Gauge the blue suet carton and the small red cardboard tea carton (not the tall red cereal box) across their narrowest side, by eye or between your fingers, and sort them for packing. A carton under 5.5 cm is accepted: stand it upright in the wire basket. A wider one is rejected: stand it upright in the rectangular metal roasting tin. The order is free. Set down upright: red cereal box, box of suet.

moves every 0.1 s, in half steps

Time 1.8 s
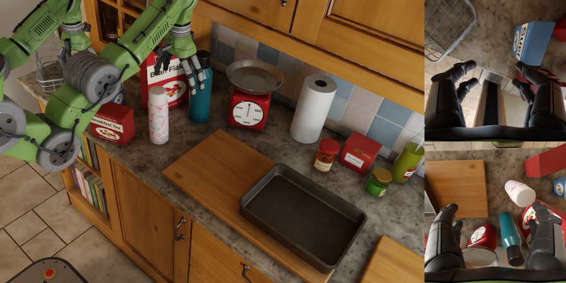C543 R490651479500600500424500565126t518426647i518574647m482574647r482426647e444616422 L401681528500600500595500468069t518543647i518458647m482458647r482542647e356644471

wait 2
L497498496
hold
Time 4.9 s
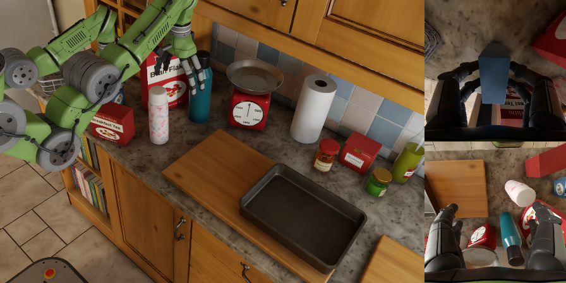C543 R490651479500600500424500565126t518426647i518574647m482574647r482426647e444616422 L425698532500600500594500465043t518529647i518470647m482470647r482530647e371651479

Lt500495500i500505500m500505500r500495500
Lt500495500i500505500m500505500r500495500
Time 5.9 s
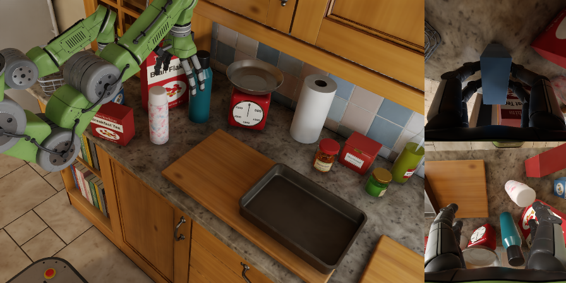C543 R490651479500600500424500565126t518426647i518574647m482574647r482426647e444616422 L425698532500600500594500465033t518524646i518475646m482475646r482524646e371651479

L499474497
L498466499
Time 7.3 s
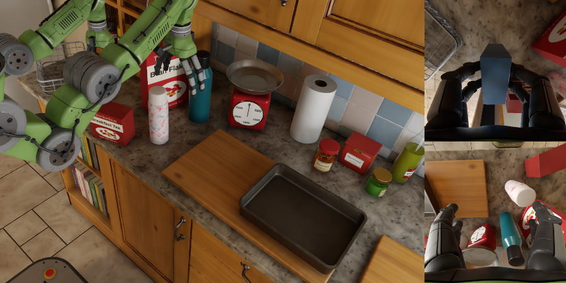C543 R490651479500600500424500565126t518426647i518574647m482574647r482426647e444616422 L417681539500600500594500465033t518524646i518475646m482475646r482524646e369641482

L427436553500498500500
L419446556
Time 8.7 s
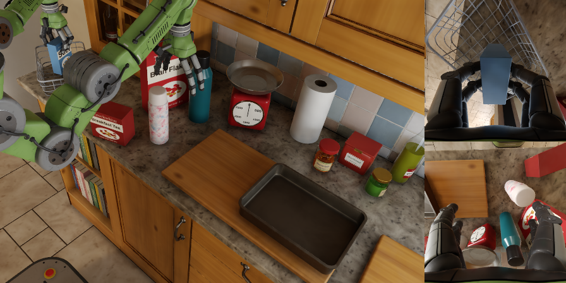C543 R489651479500600500424500565126t518426647i518574647m482574647r482426647e444616422 L366690578500600499595500468033t518524646i518475646m482475646r482524646e347636503

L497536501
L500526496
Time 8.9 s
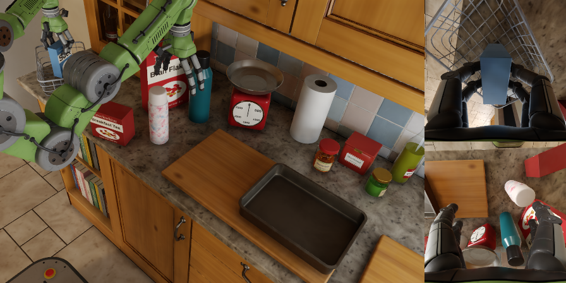C543 R489651479500600500424500565126t518426647i518574647m482574647r482426647e444616422 L365694578500600500595500468033t518524646i518475646m482475646r482524646e347638503

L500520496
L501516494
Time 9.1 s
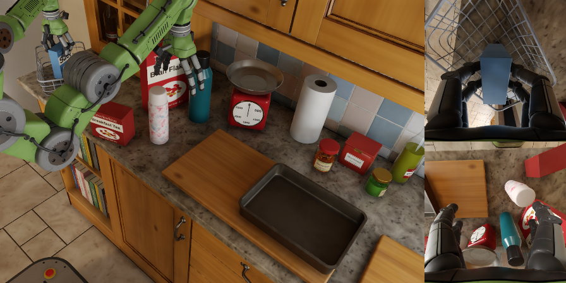C543 R489651479500600500424500565126t518426647i518574647m482574647r482426647e444616422 L365696578500600500595500468033t518524646i518475646m482475646r482524646e347640503

L500510496
hold
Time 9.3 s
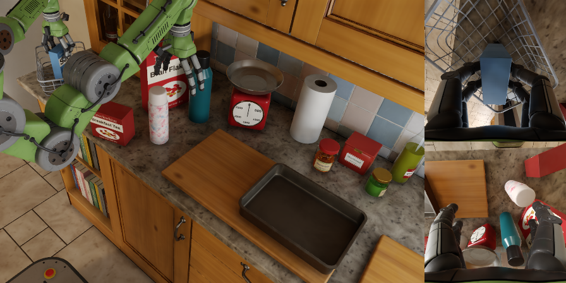C543 R489651479500600500424500565126t518426647i518574647m482574647r482426647e444616422 L365697578500600500595500468033t518524646i518475646m482475646r482524646e347641503

hold
L500500496t500485495i500522492m500522492r500478492
Lt500495499i500508498m500508498r500492498
Lt500501500i500499500m500499500r500501500
Lt500501500i500499500m500499500r500501500
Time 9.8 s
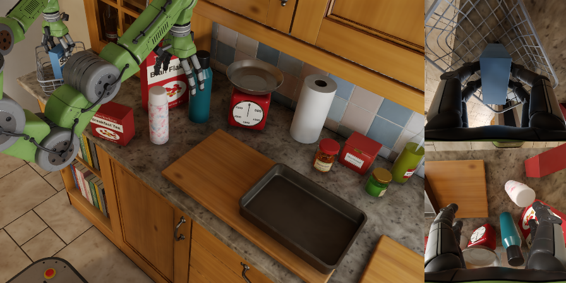C543 R489651479500600500424500565126t518426647i518574647m482574647r482426647e444616422 L365697578500600500595500468036t518526646i518473646m482473646r482526646e347641503

Lt500502500i500499500m500499500r500502500
Lt500502500i500499500m500499500r500502500
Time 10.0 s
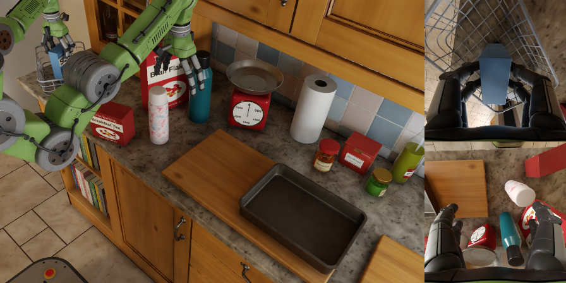C543 R489651479500600500424500565126t518426647i518574647m482574647r482426647e444616422 L365697578500600500595500468038t518527646i518472646m482472646r482527646e347641503

Lt500506500i500495500m500495500r500506500
Lt500507500i500493500m500493500r500507500
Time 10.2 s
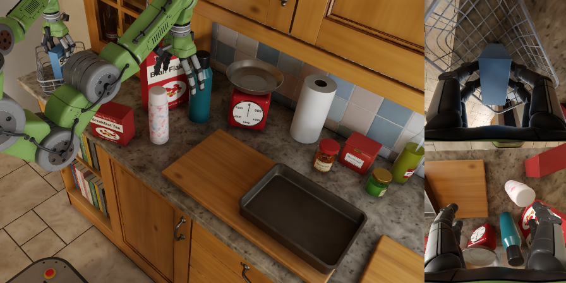C543 R489651479500600500424500565126t518426647i518574647m482574647r482426647e444616422 L365697578500600500595500468044t518530646i518470646m482470646r482529646e347641503

Li500495500m500495500
hold
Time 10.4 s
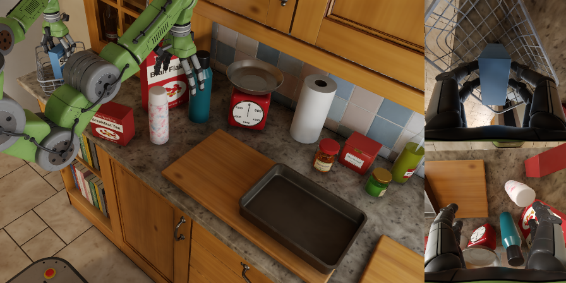C543 R489651479500600500424500565126t518426647i518574647m482574647r482426647e444616422 L366697578500600500595500468051t518534646i518466646m482466646r482533646e347641503

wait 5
L500496496
hold
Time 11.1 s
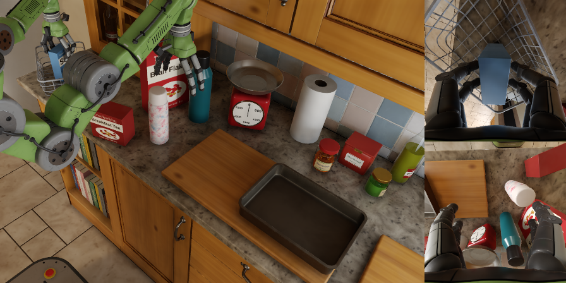C543 R489651479500600500424500565126t518426647i518574647m482574647r482426647e444616422 L366697578500600500595500468051t518534646i518466646m482466646r482534646e347641503

hold
hold
L499484497t500506500i500494500m500494500r500506500
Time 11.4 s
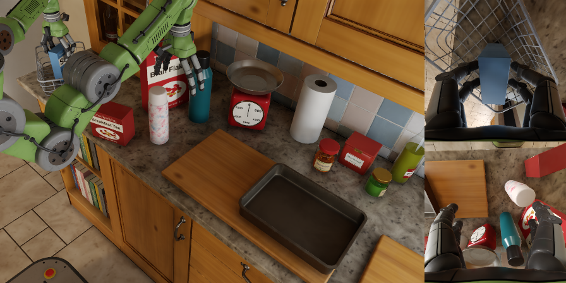C543 R489651479500600500424500565126t518426647i518574647m482574647r482426647e444616422 L366697578500600500595500468052t518534646i518466646m482466646r482534646e347641503

L499468497
L499446497
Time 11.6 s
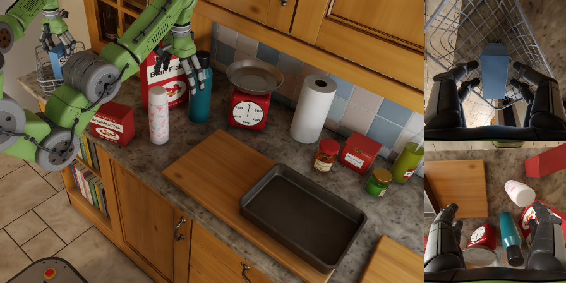C543 R489651479500600500424500565126t518426647i518574647m482574647r482426647e444616422 L365693578500600500595500468061t518539646i518462646m482462646r482538646e347639503

L499430493
L496416477
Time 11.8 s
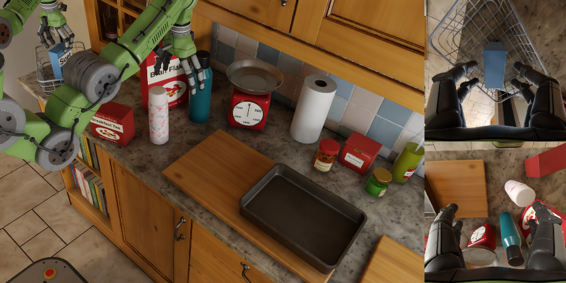C543 R489651479500600500424500565126t518426647i518574647m482574647r482426647e444616422 L365685578500600501595500468062t518540646i518461646m482461646r482539646e347636503

L490414460
L486424447
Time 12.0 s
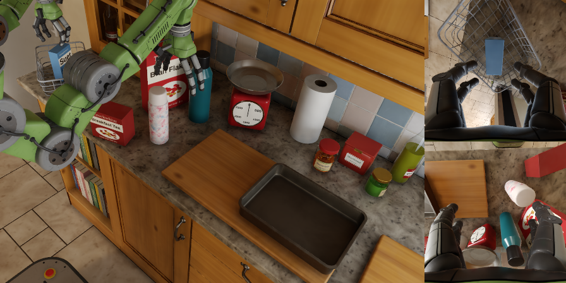C543 R489651479500600500424500565126t518426647i518574647m482574647r482426647e444616422 L364676573500600501595500468063t518540646i518461646m482461646r482539646e346632500

L486438442
L489456450e494486474
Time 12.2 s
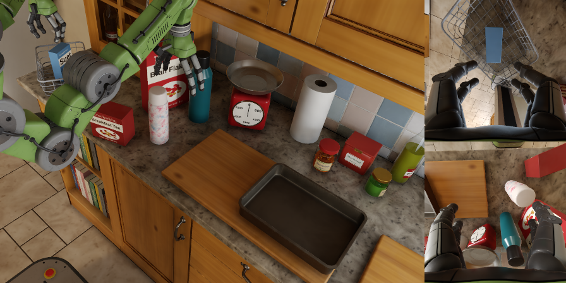C543 R489651479500600500424500565126t518426647i518574647m482574647r482426647e444616422 L363670567500600502595500468063t518540646i518461646m482461646r482539646e345629495

L492470466
L495484479
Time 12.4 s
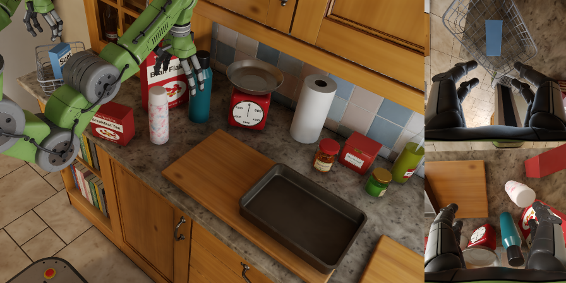C543 R489651479500600500424500565126t518426647i518574647m482574647r482426647e444616422 L362667565500600501595500468063t518540646i518461646m482461646r482539646e345629493

L497490485
hold
